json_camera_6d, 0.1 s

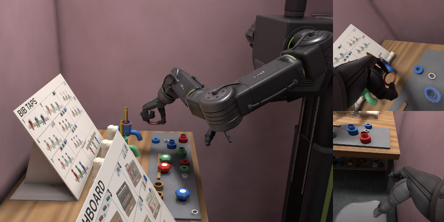R 216 128 1452, 6 97 -23, -89 16 43, 81, tips 13 -10 103, 18 89 104, 3 90 105, -11 90 102, -24 88 86. L -48 47 1252, -3 94 33, 94 14 -32, 19, tips 14 -17 91, 14 -60 91, 5 -38 53, -8 -35 48, -18 -34 44. Camera 570, 3 -94 -33
{"right": {"position": [0.216, 0.128, 1.452], "rotation": [-0.455, -0.174, -0.873, -0.888, 0.157, 0.432], "gripper": 0.081, "thumb": [0.013, -0.010, 0.103], "index": [0.018, 0.089, 0.104], "middle": [0.003, 0.090, 0.105], "ring": [-0.011, 0.090, 0.102], "little": [-0.024, 0.088, 0.086]}, "left": {"position": [-0.048, 0.047, 1.252], "rotation": [0.347, -0.304, 0.887, 0.938, 0.140, -0.318], "gripper": 0.019, "thumb": [0.014, -0.017, 0.091], "index": [0.014, -0.060, 0.091], "middle": [0.005, -0.038, 0.053], "ring": [-0.008, -0.035, 0.048], "little": [-0.018, -0.034, 0.044]}}

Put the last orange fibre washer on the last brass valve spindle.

{"right": {"position": [0.216, 0.128, 1.452], "rotation": [-0.455, -0.173, -0.873, -0.888, 0.156, 0.432], "gripper": 0.081, "thumb": [0.013, -0.010, 0.103], "index": [0.018, 0.089, 0.104], "middle": [0.003, 0.090, 0.105], "ring": [-0.011, 0.090, 0.102], "little": [-0.024, 0.088, 0.086]}, "left": {"position": [-0.060, 0.035, 1.221], "rotation": [0.289, -0.312, 0.905, 0.957, 0.120, -0.264], "gripper": 0.003, "thumb": [0.014, -0.021, 0.090], "index": [0.015, -0.055, 0.090], "middle": [0.005, -0.038, 0.053], "ring": [-0.009, -0.035, 0.048], "little": [-0.017, -0.034, 0.044]}}
